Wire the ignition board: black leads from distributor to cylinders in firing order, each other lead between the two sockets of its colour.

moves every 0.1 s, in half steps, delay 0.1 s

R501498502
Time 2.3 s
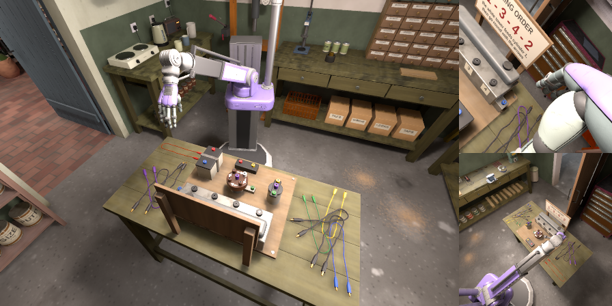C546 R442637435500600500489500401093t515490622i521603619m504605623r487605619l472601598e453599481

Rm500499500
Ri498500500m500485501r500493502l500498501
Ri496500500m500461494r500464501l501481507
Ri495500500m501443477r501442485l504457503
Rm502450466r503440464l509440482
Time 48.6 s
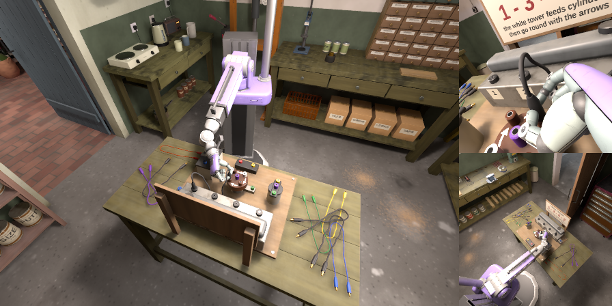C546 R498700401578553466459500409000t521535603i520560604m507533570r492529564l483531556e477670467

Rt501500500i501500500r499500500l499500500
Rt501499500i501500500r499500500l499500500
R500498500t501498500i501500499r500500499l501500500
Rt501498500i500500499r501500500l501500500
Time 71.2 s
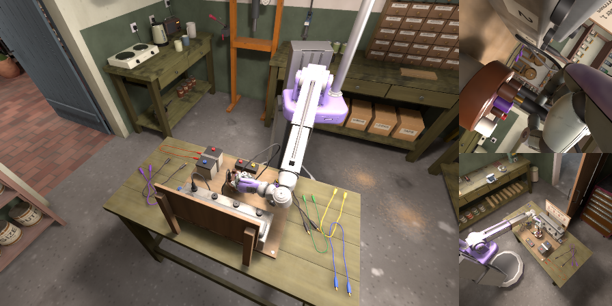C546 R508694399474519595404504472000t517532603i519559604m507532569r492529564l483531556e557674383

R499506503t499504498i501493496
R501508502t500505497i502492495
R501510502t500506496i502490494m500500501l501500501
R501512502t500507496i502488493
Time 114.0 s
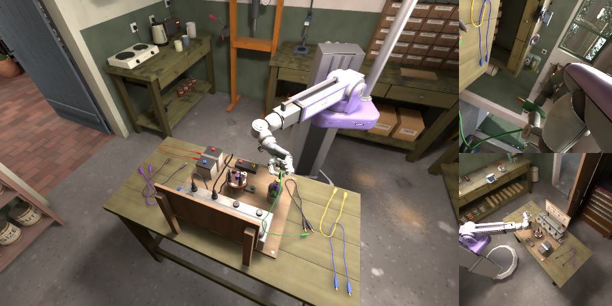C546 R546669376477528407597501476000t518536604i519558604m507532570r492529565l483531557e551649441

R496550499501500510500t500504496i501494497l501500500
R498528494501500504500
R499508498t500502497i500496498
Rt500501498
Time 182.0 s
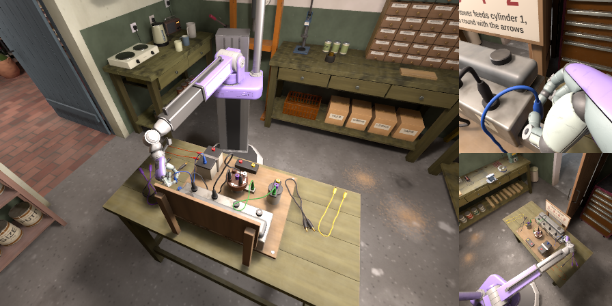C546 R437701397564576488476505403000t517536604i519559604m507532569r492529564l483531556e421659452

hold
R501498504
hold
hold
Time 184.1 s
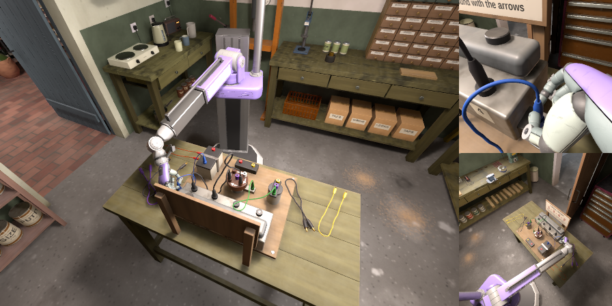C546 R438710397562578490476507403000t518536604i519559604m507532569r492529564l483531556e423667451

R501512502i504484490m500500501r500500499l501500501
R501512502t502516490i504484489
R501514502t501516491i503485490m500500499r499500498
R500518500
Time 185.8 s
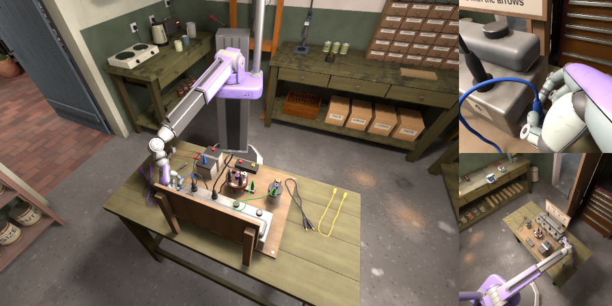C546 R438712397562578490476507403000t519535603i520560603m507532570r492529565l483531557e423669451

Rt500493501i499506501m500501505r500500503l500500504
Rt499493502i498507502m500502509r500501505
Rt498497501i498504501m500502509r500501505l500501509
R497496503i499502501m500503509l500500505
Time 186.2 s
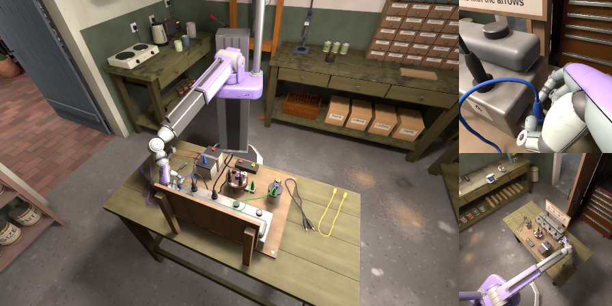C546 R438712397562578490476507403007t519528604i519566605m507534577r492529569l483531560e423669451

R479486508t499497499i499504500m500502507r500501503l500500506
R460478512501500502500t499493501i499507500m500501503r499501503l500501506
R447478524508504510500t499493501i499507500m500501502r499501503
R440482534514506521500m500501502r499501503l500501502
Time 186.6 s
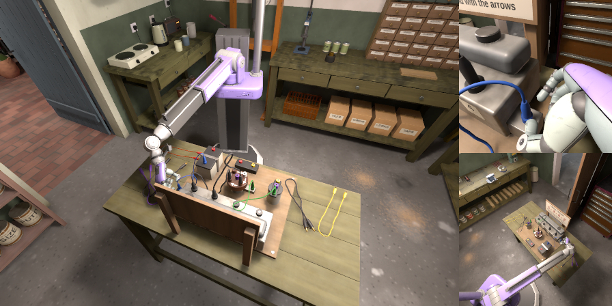C546 R432709398561579491475508403016t517523605i517572605m507536584r492531575l482531568e419667452

R443488538518508527500m499500503r500501502l500501502
R451492535520510531500r500500502
R453496536518512532500m500500501
R455498535518510532500l501500501
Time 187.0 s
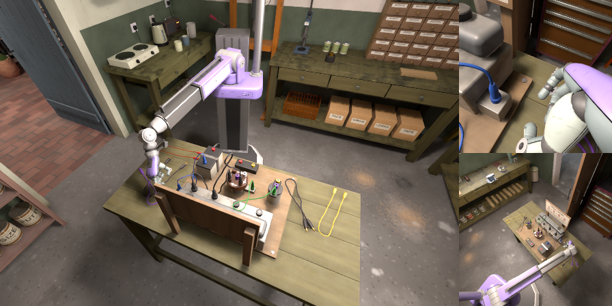C546 R419708406544590498466515407020t516521605i517575605m506536587r491531578l481532570e417658455

R455500535519510534500
R455504535519510534500
R455504535519510534500
R455504535519510534500
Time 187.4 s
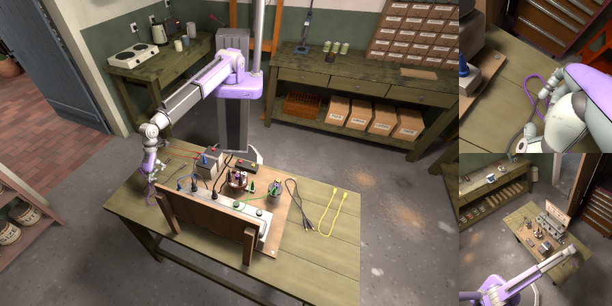C546 R408709414522597508456517412020t516521605i517575605m506536587r491531578l482532570e419654457

R455506535519510534500
R455506533519510534500
R455506533519510534500
R457506535519510534500
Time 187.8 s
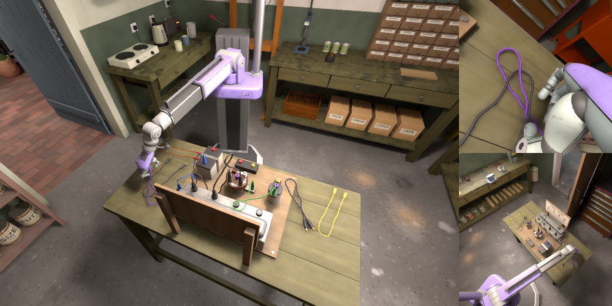C546 R397710422499598521445517418020t516521605i517575605m506536587r491531578l482532570e423654458

R457506535519508534500
R457508535520508533500t500501499i500498500
R457508535520510533500t501504499i500495500
R458506532520510533500t501505499
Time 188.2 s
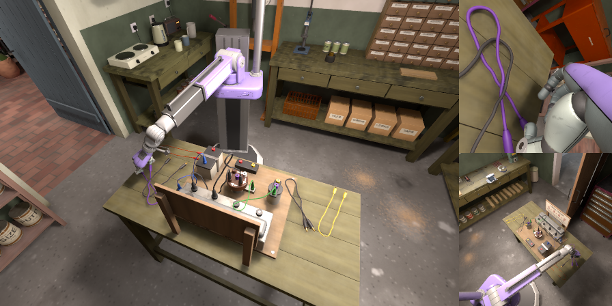C546 R387712430478591535436514425019t516521605i517574605m506536587r491531578l482532570e425657457

R462506531520508533500i501495500
R466508529520508531500t500503500
R469510526520510531500t500499500
R474512522520510533500t500505498i501494497m500499497r500499497l501500498
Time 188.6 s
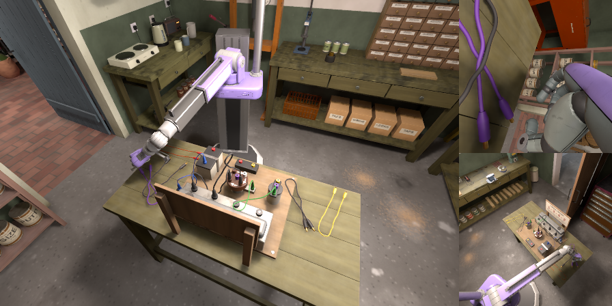C546 R378713437461578550428508431011t517526604i518568605m507536587r491531578l482532570e427664455

R479514518520510533500t500501500i499500500m499500500r500500499l500500501
R484520514519508529500t500502499i500497499l500500501
R489534510513506519500t500499501i499502502m500501502
R495542508
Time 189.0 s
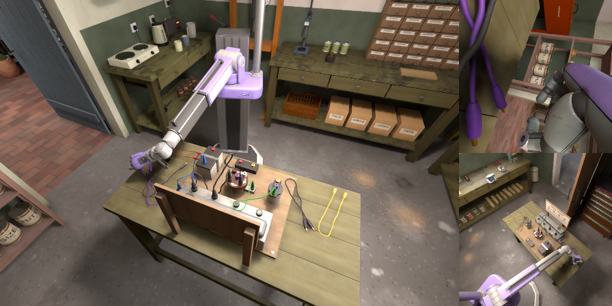C546 R373716441450560562422501437008t517528603i518566604m506536586r491531578l482532570e429675451

R498528505501500502500
Ri500501500
R501500502
hold
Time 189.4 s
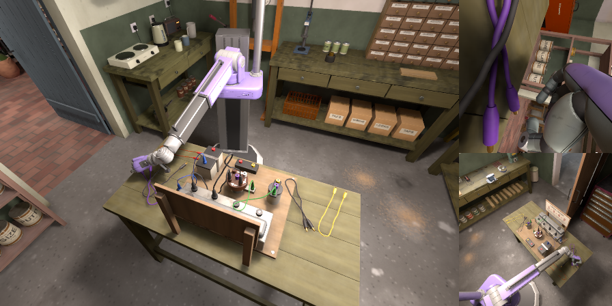C546 R372722442449558563422500437010t517528604i518568605m506537587r491531578l482532570e429682450

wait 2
R494510500500504500500t500503500i500496499
R489524500500508500500t500505500i500495499
R491532499500508500500i501495499
R496530499i501495499
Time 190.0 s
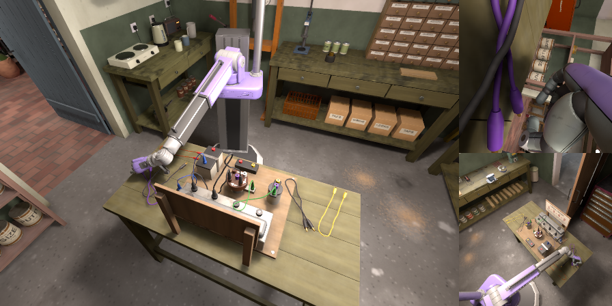C546 R371724441451558565420500440006t517530604i518565605m506537587r491531578l482532570e428685449

R494518494i501495499
R488504485t500502500
R485498482t500503500
R485498482t501503498i501497498m500499499
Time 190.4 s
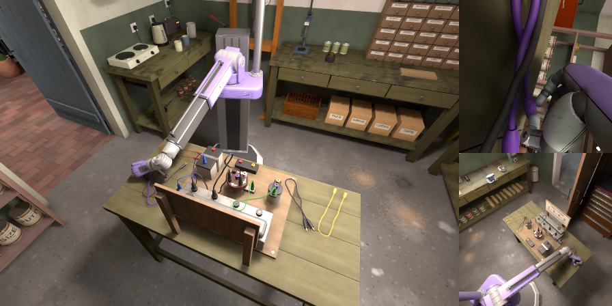C546 R369729440452558566419500441000t517533604i519559604m506537587r491531578l482532570e426689446

R487498481t501508495i501491495m500498496r500499496l501500497
R488498483t501507496i501492495m500499497r500499497
R492498490t500502499i501498499m500501500r500500499l501500500
Rt499499500i500501500m500501503r500501502l500500502
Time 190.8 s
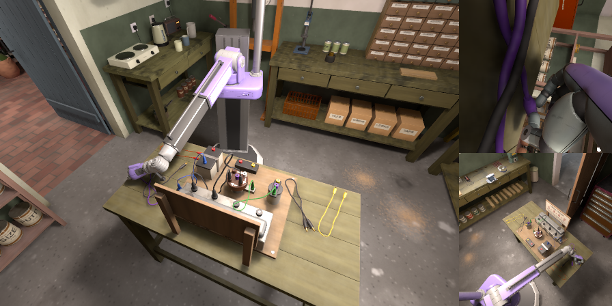C546 R366729435452558566419500441000t518535604i519558603m506535584r491531576l482532568e423689442

Ri500502501
Rt500498501
Rt500498500i500502501l500500501
Rt500496500i499503501
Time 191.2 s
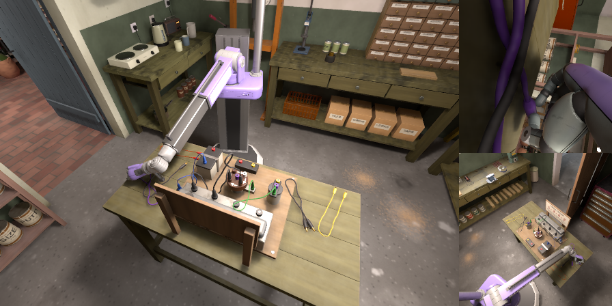C546 R366729435452558566419500441000t517534605i519560604m506536587r491532578l482532570e422689441

Rt500493501i499508501
Rt500495501l500501501
Rt500498499
R501494502
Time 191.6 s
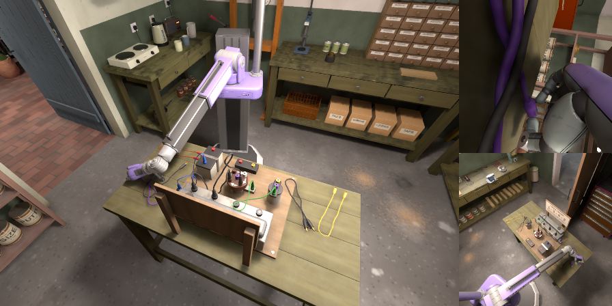C546 R366729435452558566419500441009t517527605i518567605m506536587r491532578l481532570e422689441

R501484502l501500500
R501474502
R501480502
hold
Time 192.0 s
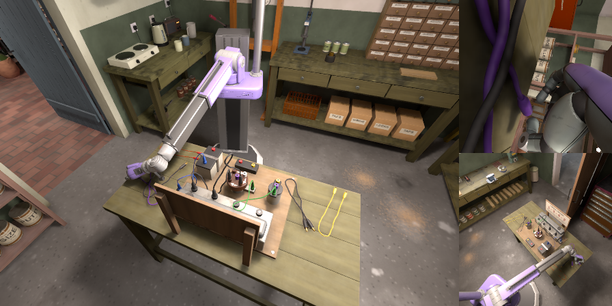C546 R366726435452558566419500441010t517527604i518568605m506536587r491532578l482532570e422687442

hold
hold
R502502499500492500500
R504508499500484500500
R502512499498476501500
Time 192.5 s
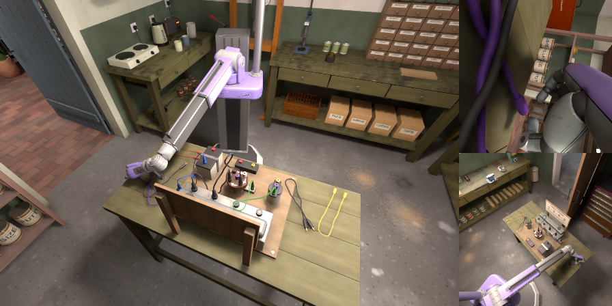C546 R366726435451558565421500439010t517527604i518568605m506536587r491532578l482532570e423686442

R502516499498472501500
R501520502500478500500
R499520504500486500500
R499512503499492498500
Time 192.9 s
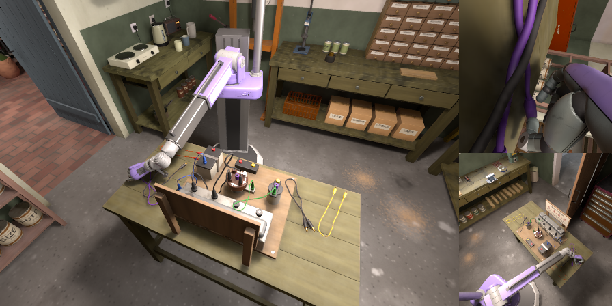C546 R366729434440558555432500426010t517527604i518568605m506536587r491532578l482532570e425689449

hold
hold
Rt500502500i499498500
Rt500505500i500495500
hold
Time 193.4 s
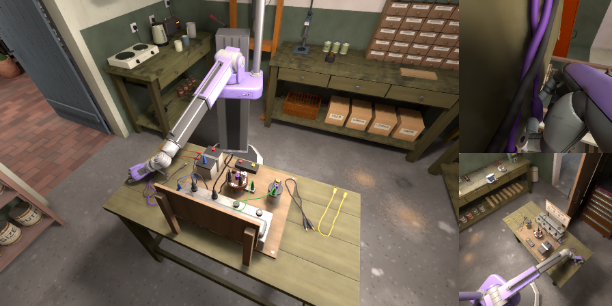C546 R366731434439559553435500424009t517528604i518568605m506536587r491532578l482532570e424691451

Ri501495499
Ri501495499
Rt501502500i501495499
Rt501498500i500499500
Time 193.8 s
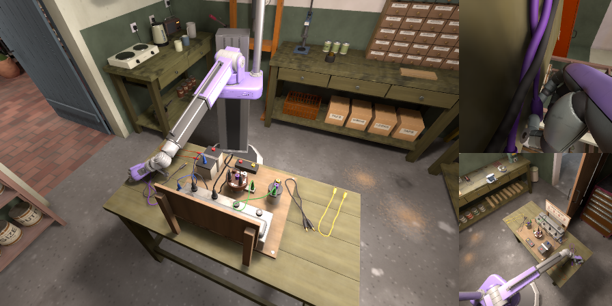C546 R366731434439559553435500424002t517532604i519562605m506536587r491532578l482532570e424691451

Rt501503497i501496497m500499498r500499498l501500499
Rt501509495i502491494m500498496r500499496l502499497
Rt501512494i502489493m500498496r500499496l502499496
R501496502m500498496r500499496l502499496
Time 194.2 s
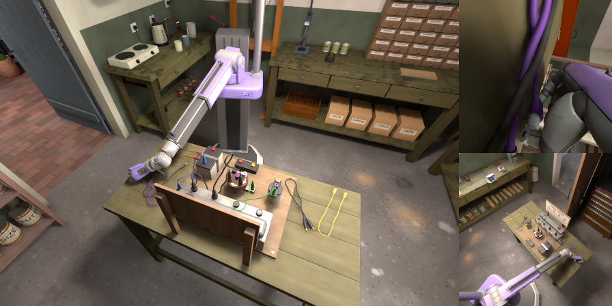C546 R365731434439559553435500424000t518533603i519560604m506535585r492531576l482531569e424691451

R501482502t501512494i502488493m500498496r500499496l502499496
R502468499m500498496r500499496l501499496
R502462499m500499496r500499496l501499496
R502462499m500499496r500499496l501500497
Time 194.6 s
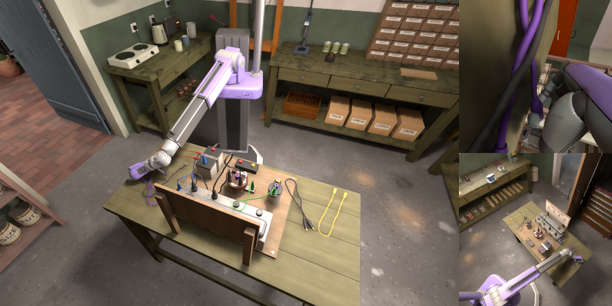C546 R366728434439559553435500424000t518534604i519560603m507533580r492530572l483530563e425688451

R501476502t501512493m500499496r500499496l501500498
Rm500499496r500499496l501501498
hold
Rm500500497r500500496l500501499
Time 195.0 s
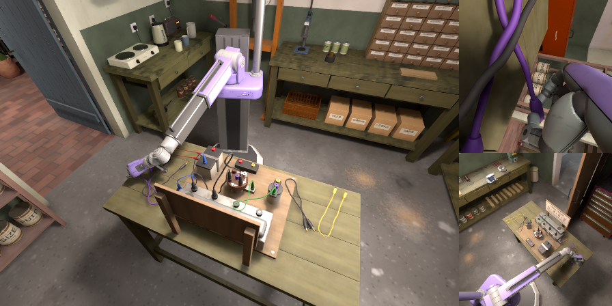C546 R366723434439559553435500424000t518534604i519560604m507531575r492529568l483530559e425684451

R501494502
R502476499498500501500m500500498r500500497l500501499
R505452496497498503500m500501498r500500497
R509426488495496504500
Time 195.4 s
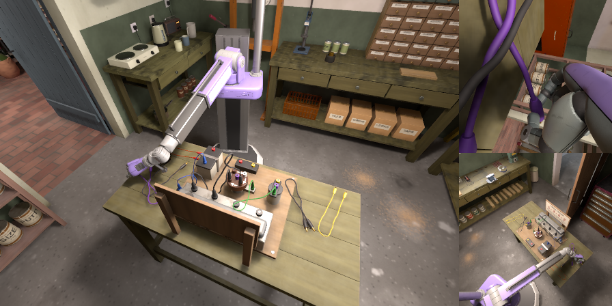C546 R366720433438559552435499424000t518534604i519560604m507532572r492529565l483531557e425682451

R513408483491496505500
R513398478490494508500
R513398478490494508500
R513398478490494508500
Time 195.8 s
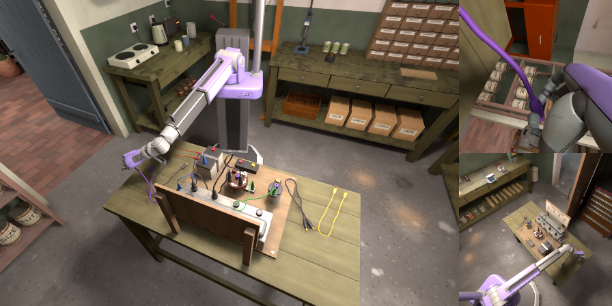C546 R368700429434559546438492422000t518535604i519560604m507532571r492529564l483531557e428668451

R513398478490494508500
R515396477490494508500
R515398477490494508500
R513398478489494510500
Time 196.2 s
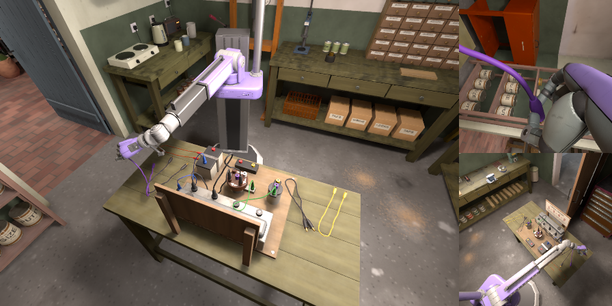C546 R371678423429558539442483420000t518535604i519560604m507532571r492529564l483531557e432651450

R513398478489496510500
R515396477488496509500
R515396477490494508500
R513396478490494508500
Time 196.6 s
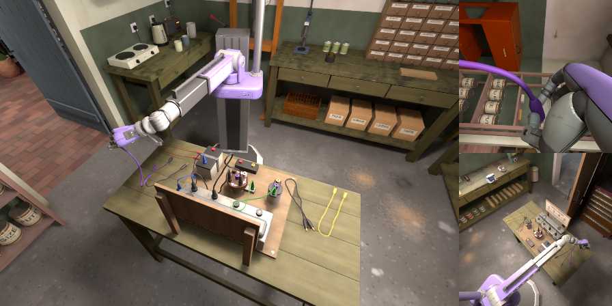C546 R374656417424557531447473420000t518535604i519560604m507532571r492529564l483531557e436635449

R511400479490494508500
R513396478488494509500
R516398479488496509500t500512492i502488494m500500499
R516398479490496508500
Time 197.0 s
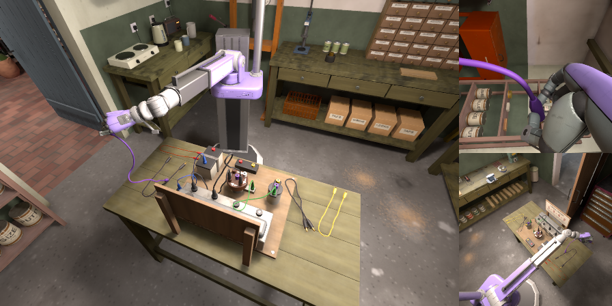C546 R377634412419554524452464420000t518535604i519560604m507532571r492529564l483531557e439619447

R516396479490496508500
R517396481488496507500
R520398484487496505500
R522398485487496505500
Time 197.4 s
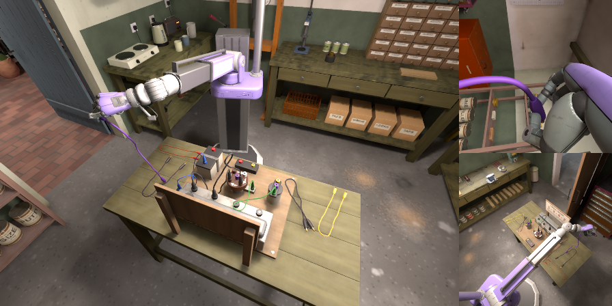C546 R381612406416552517456455422000t516535604i519560604m507532570r492529564l483531557e442603445

R526396489486498503500
R531396491485498501500
R535398496483498500500
R539402501480500499500
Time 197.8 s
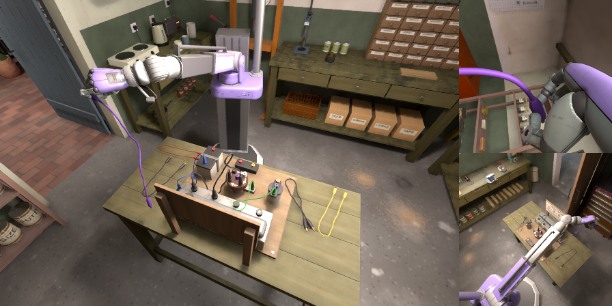C546 R387590403415553510458447427000t516535604i519560605m507532570r492529564l483531557e447586444

R543408506479500495500
R540426511483500493500
R533444514485500495500
R518470508
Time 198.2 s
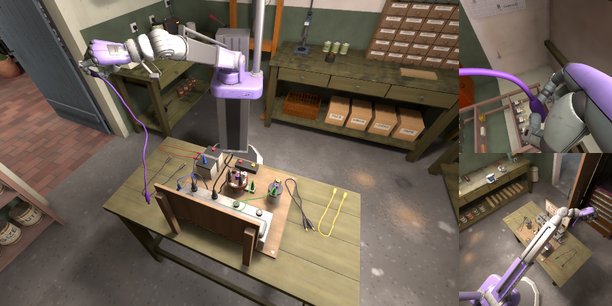C546 R396572404418557502456439434000t516535604i519560605m507532570r492529564l483531557e454571445

R506488504497500499500
R499498503
hold
hold
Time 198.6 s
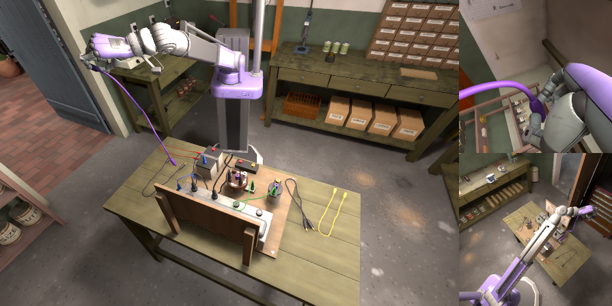C546 R397570404418557501455438436000t516535604i519560605m507532570r492529564l483531557e456567446

hold
hold
hold
hold
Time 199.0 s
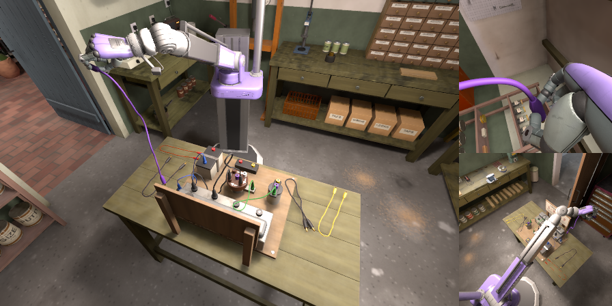C546 R397570404418557501455438436000t516535604i519560605m507532570r492529564l483531557e456567446

hold
hold
hold
hold
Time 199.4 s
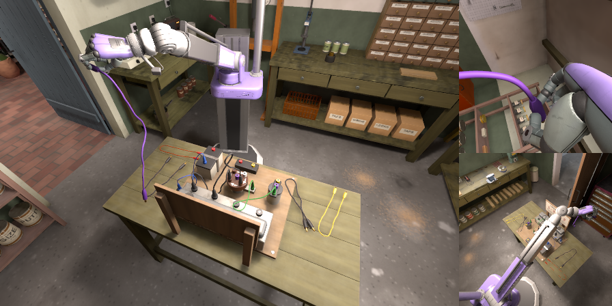C546 R397570404418557501455438436000t516535604i519560605m507532570r492529564l483531557e456567446

hold
hold
hold
hold
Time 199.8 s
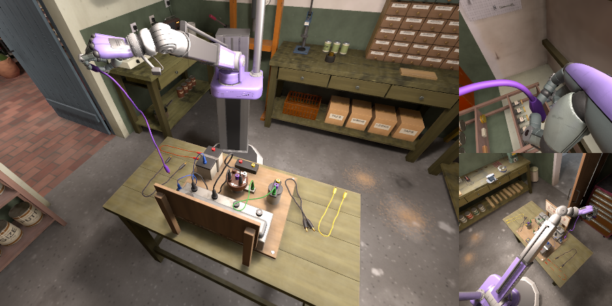C546 R397570404418557501455438436000t516535604i519560605m507532570r492529564l483531557e456567446

hold
Rt503511493
hold
hold
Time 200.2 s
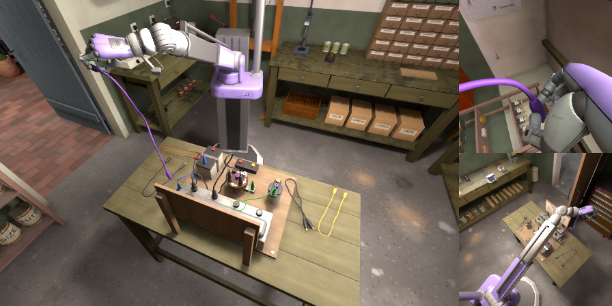C546 R397570404418557501455438436000t517535604i519560605m507532570r492529564l483531557e456567446

hold
hold
hold
hold
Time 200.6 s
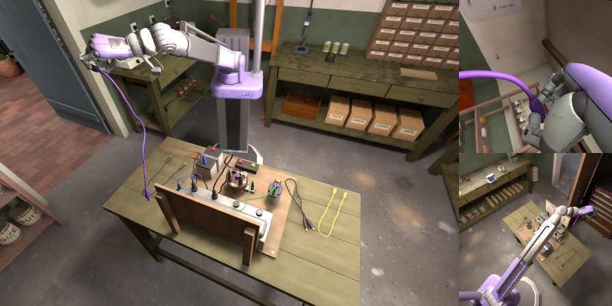C546 R397570404418557501455438436000t517535604i519560605m507532570r492529564l483531557e456567446

hold
hold
hold
hold
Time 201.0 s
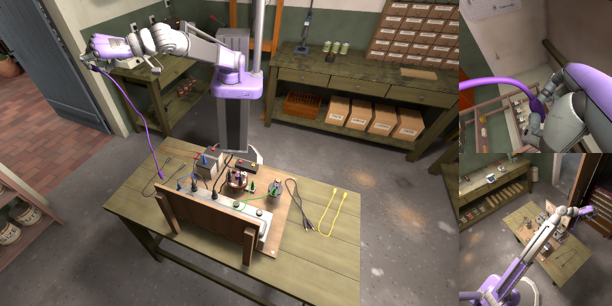C546 R397570404418557501455438436000t517535604i519560605m507532570r492529564l483531557e456567446

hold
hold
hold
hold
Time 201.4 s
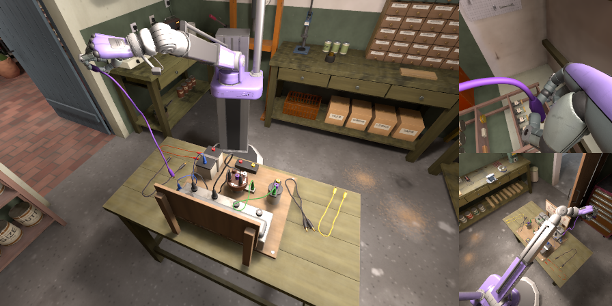C546 R397570404418557501455438436000t517535604i519560605m507532570r492529564l483531557e456567446

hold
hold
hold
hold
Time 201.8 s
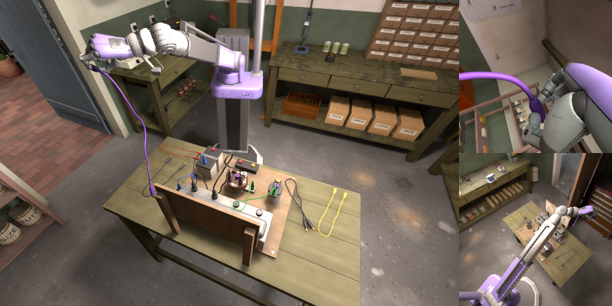C546 R397570404418557501455438436000t517535604i519560605m507532570r492529564l483531557e456567446

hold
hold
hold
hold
